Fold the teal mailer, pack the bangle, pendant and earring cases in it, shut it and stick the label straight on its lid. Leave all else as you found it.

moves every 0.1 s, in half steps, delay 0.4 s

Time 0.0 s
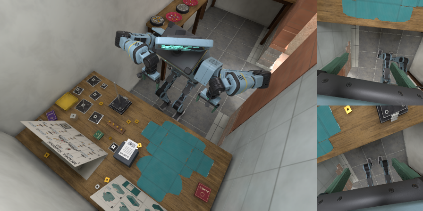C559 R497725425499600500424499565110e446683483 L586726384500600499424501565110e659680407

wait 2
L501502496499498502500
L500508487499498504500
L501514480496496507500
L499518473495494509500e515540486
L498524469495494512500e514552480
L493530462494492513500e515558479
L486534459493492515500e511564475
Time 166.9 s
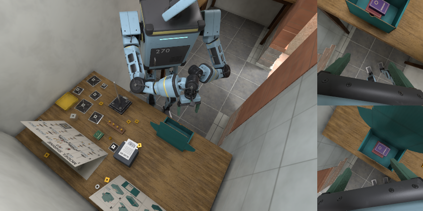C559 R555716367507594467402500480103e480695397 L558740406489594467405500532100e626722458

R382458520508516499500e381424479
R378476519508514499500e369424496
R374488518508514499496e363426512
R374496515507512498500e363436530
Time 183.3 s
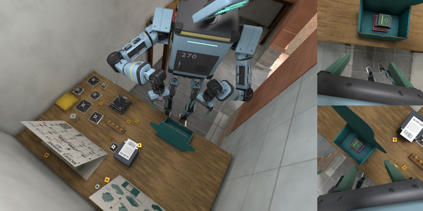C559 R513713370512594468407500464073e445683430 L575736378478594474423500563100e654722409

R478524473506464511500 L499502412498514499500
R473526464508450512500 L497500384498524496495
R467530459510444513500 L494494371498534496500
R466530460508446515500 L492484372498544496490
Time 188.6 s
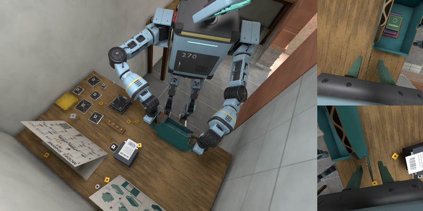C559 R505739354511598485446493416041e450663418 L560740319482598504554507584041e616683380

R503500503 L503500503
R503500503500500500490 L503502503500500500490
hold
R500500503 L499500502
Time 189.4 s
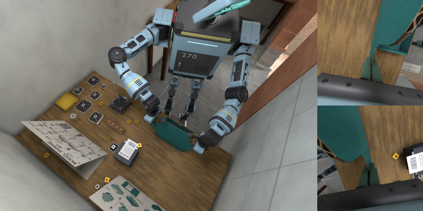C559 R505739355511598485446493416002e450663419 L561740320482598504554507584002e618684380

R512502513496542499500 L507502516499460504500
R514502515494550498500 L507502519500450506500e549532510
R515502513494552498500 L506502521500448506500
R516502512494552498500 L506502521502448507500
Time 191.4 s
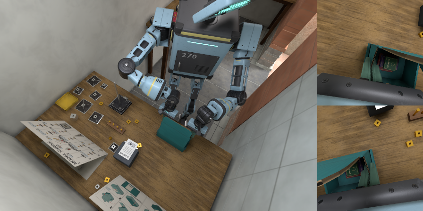C559 R521742360479592468421503561002e465675409 L559743336480591464412499547002e635715397

R498528517471488531500e543524487 L515528510467512514500
R495522512478492526500 L509522508474512509500
R495512506488496516500 L506512505488508505500
hold
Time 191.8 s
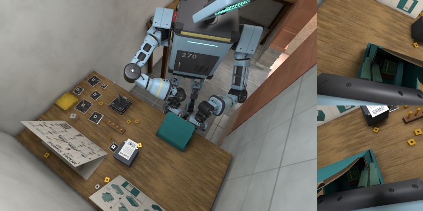C559 R524747363465577447421506562002e471681407 L561747340467576443411495545002e646723408

hold
hold
L500500500500500500500
hold
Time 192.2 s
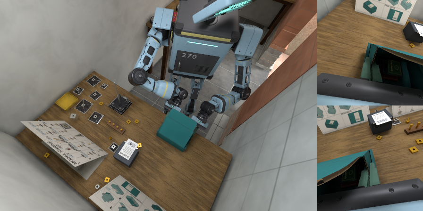C559 R524751366458561433416502554002e477685405 L563752341457559431415500553002e655727417

hold
hold
L500500500500500500500
hold
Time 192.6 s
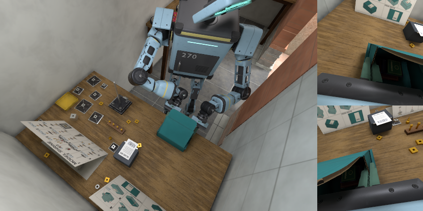C559 R524751366458561433416502554002e477685405 L563752341458559431415500552002e655727417

hold
R496502499
L500500500500500500510
L500500500502500501507
L500500500502500501500
hold
L500500500500500500510
hold
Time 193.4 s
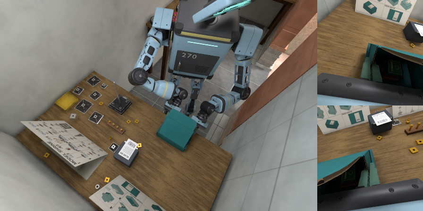C559 R524751366457561433416502555002e477685405 L563752341458559431415501552012e655727417

hold
hold
hold
L506492511503502500500
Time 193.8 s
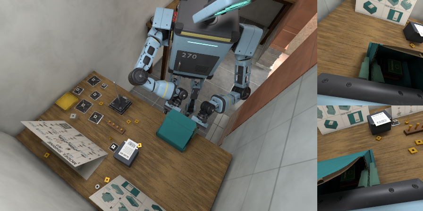C559 R524751366457560433416501555002e477685405 L563752341458559431415500552009e655727417

L518480526504502501500
L534464531504506498503
L548448530502510494515
L553438509503524484500
L548434484505540473514
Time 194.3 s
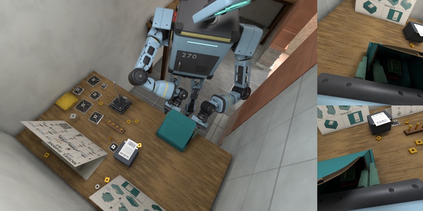C559 R524751366457560433416501555002e477685405 L564751342458560432415500553018e656727417

L528430477507550467500
L503432484510554464515
L484434491508554462500
L475434495507554464515
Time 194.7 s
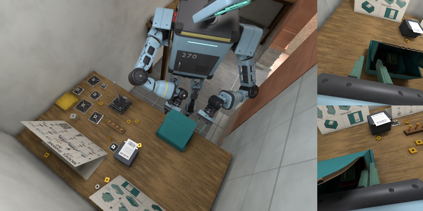C559 R524751366457560433416501555002e477685405 L575739347454565440423505564040e671715411

L470440495509554465500
L461448496509554465512
L445466500507554464500
L429486503507552464512
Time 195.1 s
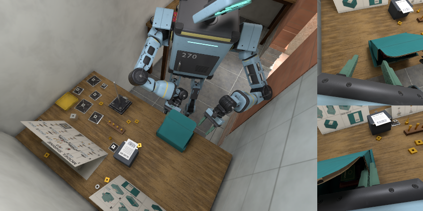C559 R524751366457560433416501555002e478685405 L575725344455581463458518589069e668698393

L413502507507552464500
L400514509507554464510
L402524513507552467500
L411530518505546470500
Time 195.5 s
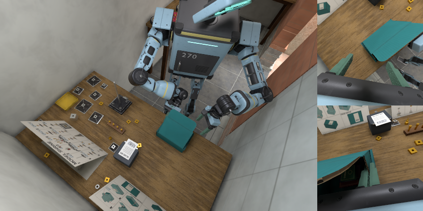C559 R524751366457560433416501555002e478685405 L565715344469594485503517598095e648685380

L445532524503532479500
L487532528501514490500
L510524519
L508510507
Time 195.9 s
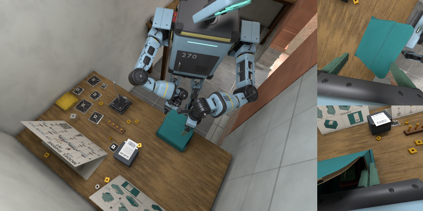C559 R524751366457560433416501555002e478685405 L544719347493600499545504589110e615676378

L502504501500500500500
hold
R497500500498500499510 L500502500
R500500500500502500507
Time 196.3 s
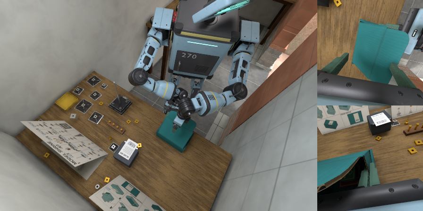C559 R524751366457560433416501555002e478685405 L540724351500600500554500584109e613678379

R500500500500500500507
hold
R500500500
R505492510
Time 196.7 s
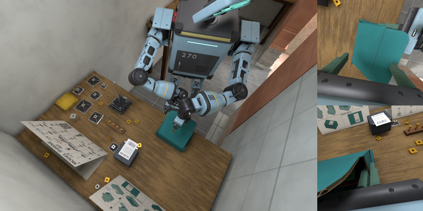C559 R523751366457560433416501555012e478685405 L540724352501600500554499584109e613678380

R513480522500500500504
R514468539503498500500
R508458552504494501517e491482498
R478460541510480503500e455456506
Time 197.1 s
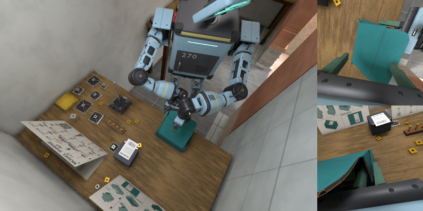C559 R524751366457560433416501555017e477685405 L540724352500600500554499584110e613678380

R442472519522462505512e407428528
R430486493527456505500e394418544 L503510508499500502500
R441494470525456505511e411422545 L510522519496500502500
R453498454526456507500 L519536527495500503500
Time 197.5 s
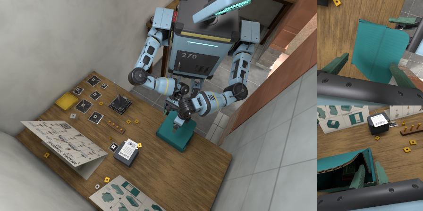C559 R526744375460562432414499551038e473680405 L540724352500600500554500584109e613678380

R456498447527456505511 L521542531492500506500
R465502436527454505500 L521546531490500505500
R477510422529450506510 L519552530490500505500e542530507
R499514409529450506500 L516552524492500506500
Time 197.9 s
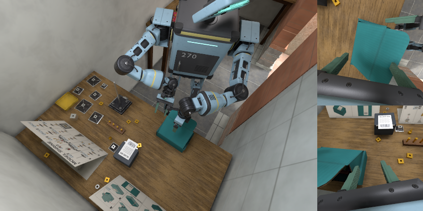C559 R512741372479573435402488518059e454663415 L542728354499600498554502584109e618682379

R520516403526456504500 L513550519492500506500
R530520407523462504509 L511550515492500506500
R530518415519466503500 L508542512492500503500
R531518421516468503509 L506536508492500503500
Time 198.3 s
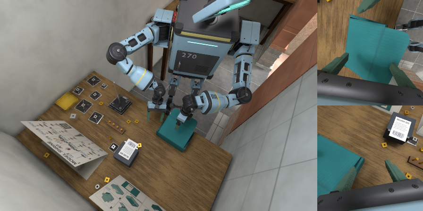C559 R505742356496585447404483480080e452652416 L546738361495599491554511584109e627689381

R528518427515472505500e556552466 L502534507495500503500
R524520439515476505500e551568475 L502528504496500502500
R521524444513476503500e561566476 L502526501496500502500
R521532454510480501500 L501526498492500506500
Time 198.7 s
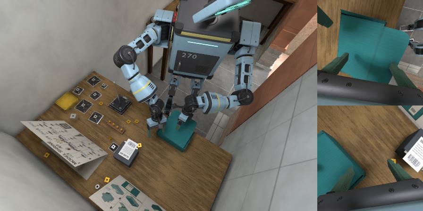C559 R511746336507592462414486451096e468653404 L548748363490598484553518583109e632695383

R518558476507486501500 L500532497482500511500
R515566497503492503500 L498532496477500515500
R515548516 L495526490472500518500
R515524523 L495520488473500516500
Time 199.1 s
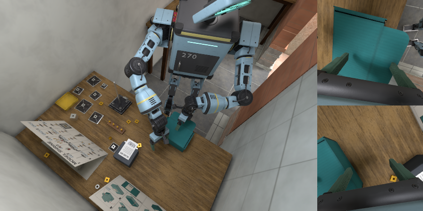C559 R517750322511596473425490434098e481667399 L548754364488597481553523582110e634699385

R511508520 L497510492
R508502512 L500504497499500502500
R503502505 L503496503510500495500
L506484508515500489500
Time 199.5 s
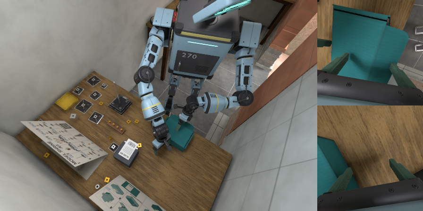C559 R521762323512597477429492430098e486675399 L548760363477590464549543576109e639704388

L506470511515500489500
L510466519513500490500
L519478533
L524498536503500500500
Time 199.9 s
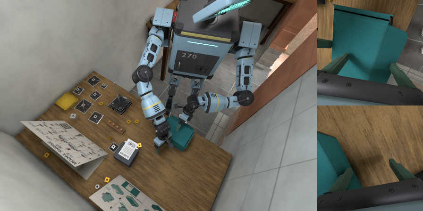C559 R523762325511596476428491431097e485674399 L548760364478592467550540577110e638702387

L518518526499500502500
L506528511e510508506
L500532503496500502500
L497526497
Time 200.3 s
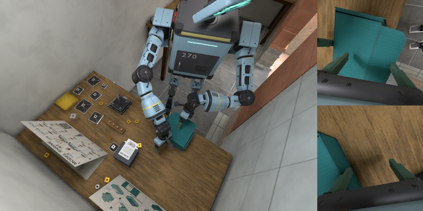C559 R523762325511596476429491431098e485674399 L551754368483595473551531580110e639700386

hold
L500504497
R500500500
hold
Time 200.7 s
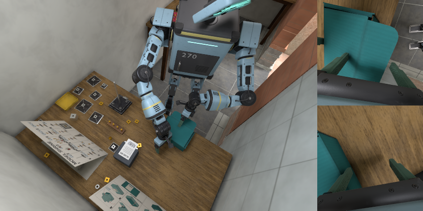C559 R523762325511596476428491431098e485674399 L553760371482594471551534579109e641703388

L500500497
L497498492
L493496486
L489494482499500502500
L487490481496500505500
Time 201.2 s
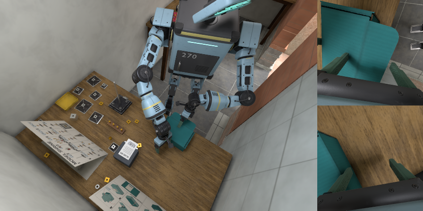C559 R523762325511596476428491431098e485674399 L553761371482594471551534579109e641703388

L489484482495500503500
L490482484496500502500
L489482482500500500500
L489484482504500498500
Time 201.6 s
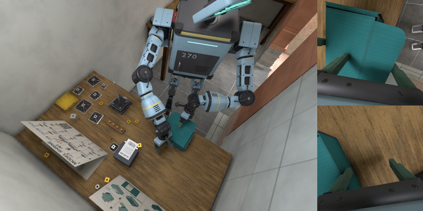C559 R523762325511596476428491431098e485674399 L551760367481593470550536579110e640702388

L487486481505500497500
L487488481510500495500
L486488480511500494500
R498498496 L485492477512500492497
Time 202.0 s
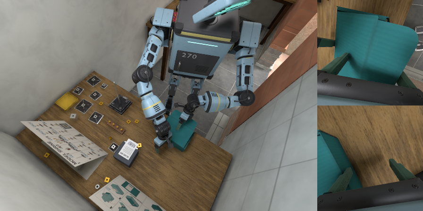C559 R523762325511596476428491431098e485674399 L548756363481593470550536579110e637700386

R490494487 L484496476512500492500
R480484486501502498500 L487502473512500492490
R466470503501504498500e468470504 L487508473512498492500
R453460521501504498500e440452512 L491520477512498492490
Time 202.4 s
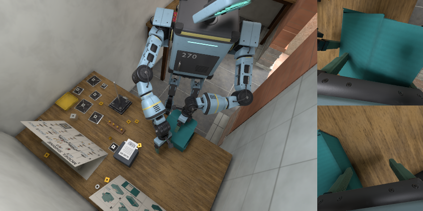C559 R522762324511596476428491431097e485674399 L545753359485596477552527581109e631697384

R447458537501506498503e425448523 L493522478507498495490
R444456547501506498503e421446530 L497530482503496497490
R445454542500506497500 L496520483496498502490
R452456538501508498500 L498510487492498506490
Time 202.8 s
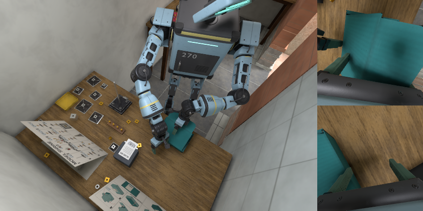C559 R515757324510596474426490433097e479669400 L541750354487597481554523581099e624694383

R462468528500506500500 L501508496497498503490
R476480516 L504508498504498498490
R488492508 L507510504513500490500
L509512511520500486510
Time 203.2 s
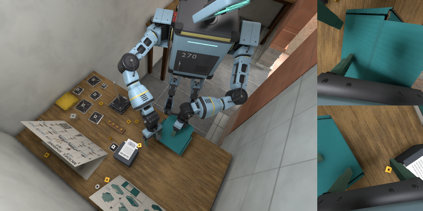C559 R504748333510596474423491437100e466661406 L539753351485596477553527581082e623694384

L513514516524500484500
L516516519526500485519
R500500497500502500500 L516516521525498487500
L514518520522498487513
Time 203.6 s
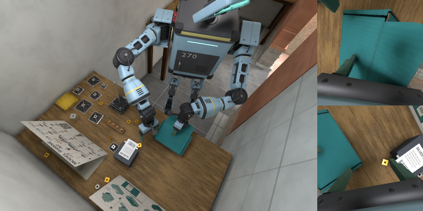C559 R500745336510596473422491438100e459656410 L540753351489598482553521582079e621694384

L514520517522500487500
L511522515522500487500
L509526508519500487500
L505526504516500490500
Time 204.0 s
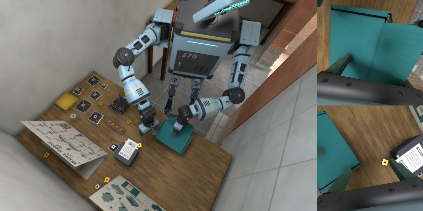C559 R500745336509596473421491439100e460656410 L543754355498600496554504584110e617693384

L503518503511500494500
L503506503
L503490503
L503472503
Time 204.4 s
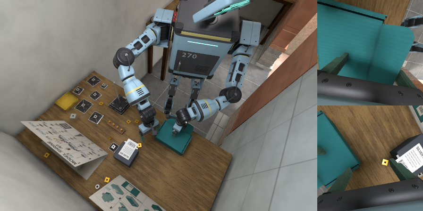C559 R500745336509596473421491439100e460656410 L544757357504600506554493584110e614693385

L503462500
L502468501
L502484501
hold
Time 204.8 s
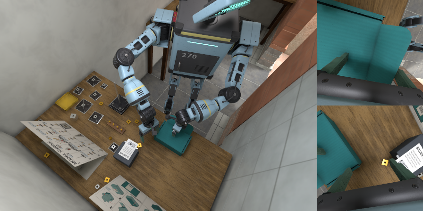C559 R500745336509596473421491439100e460656410 L544754357505600508554490584110e612692385

hold
hold
R499510489499496492500 L507496514
R498520475499494483506 L513488522e529498491
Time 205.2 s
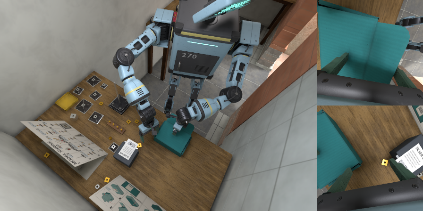C559 R500745336509596473421491439100e460656410 L544750357506599509553489584110e613690384

R495532459495490472500 L511468518496500502500
R495538448493486465507 L505450510493500505500
R496540449493488465500 L497452495492500506500
R505540454494490471500 L492466482490500505500
R515544461494494479500 L485484469489500506500
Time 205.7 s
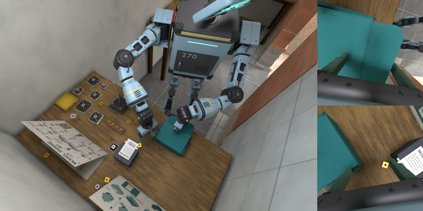C559 R500747332519594473423497436106e460664410 L546748360506599509553489584110e617689382

R529546469498496487500 L477506459488500508500
R538542477 L484530473488500508500
R543536481 L498548496488500508500
R543526487 L506552508484498510500
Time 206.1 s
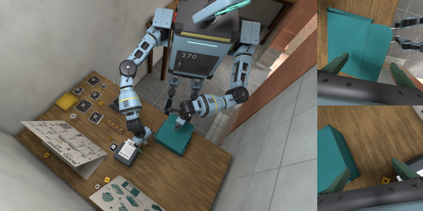C559 R499755322541587472429511430110e466679409 L546739359502600502554497584110e620687381

R539514494 L508542509480498511500
R528504501 L505538507484500510500
R519504508 L500540506489500506500
R508504509 L500540500487500510500
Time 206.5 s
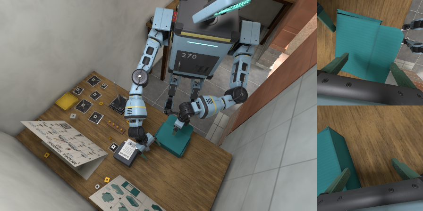C559 R508764317547584472431514429110e487689403 L543745354495600492553510584110e622691382

L498536496477500515500
L498530493473500516500
L495522490472500518500
L495516490478500513500
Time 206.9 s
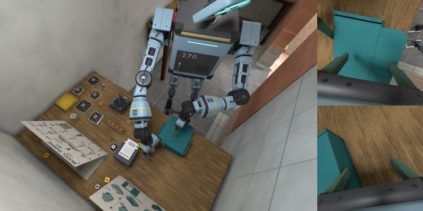C559 R513765317546584472431514429109e484689404 L543754355488597480552523582110e627697384

hold
L502502501504500498500e498492496
L505496507515500492500
L508482509518500489500
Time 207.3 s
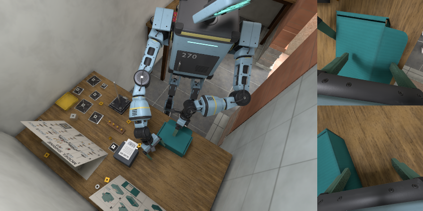C559 R513765317546584472431514429109e484689404 L542759354476589462548545576110e633701387

L510468513516500490500
L515470526511500494500
L523484535505500497500
L521506534
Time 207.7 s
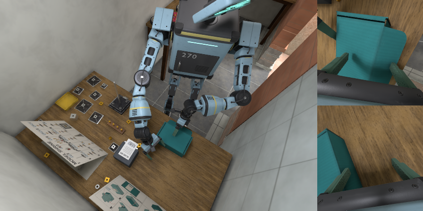C559 R513765317547584472431514429109e484689404 L543758355480592467550538578110e631699385

L514524520499500502500
L505532507496500502500
L500530497496500502500
L495520496
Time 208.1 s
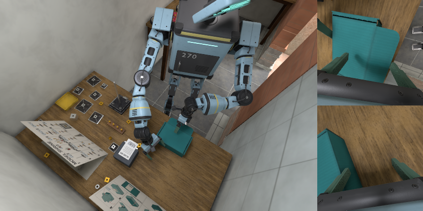C559 R513765317547584472431514429109e484689404 L547753361484595474551531580110e635698385

L498508499499500502500
hold
hold
L497500495
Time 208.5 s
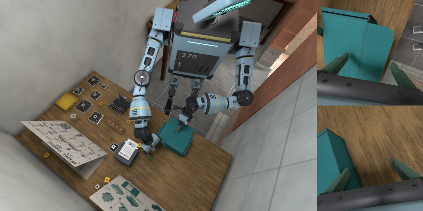C559 R514765317547584472431515429109e484689404 L548760362482594472550533580110e635701387

L494500489
L490498484
L490496481497500500500
L490490484495500503500
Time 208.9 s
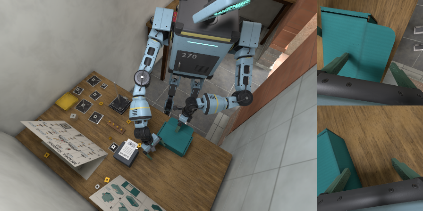C559 R514765317547584472431514429109e484689404 L548760362482594471550534579110e635701387

L490486487493500505500
L489482482
L487480481500500500500
L484482479503500500500
